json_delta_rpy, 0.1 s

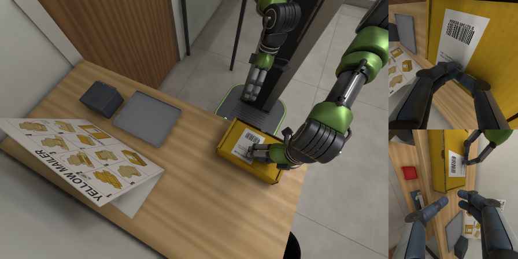R 387 7 139, 81 14 -57, 56 10 82, 17, tips 0 -18 145, 12 17 147, -12 17 147. L 556 107 79, 13 -62 -78, -16 76 -63, 0, tips 0 -1 143, 12 -1 145, -12 -3 146. Base. Camera 785 61 670, -32 -26 -91, -54 84 -5

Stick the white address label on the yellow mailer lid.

{"right": {"position": {"x": -0.3, "y": 0.1, "z": 0.1}}, "left": {"position": {"x": 0.1, "y": -10.1, "z": 3.3}, "thumb": {"thumb_x": 0.0, "thumb_y": -1.2, "thumb_z": -0.1}, "index": {"index_x": 0.0, "index_y": 3.2, "index_z": 0.0}, "middle": {"middle_x": 0.0, "middle_y": 1.1, "middle_z": -0.6}}}
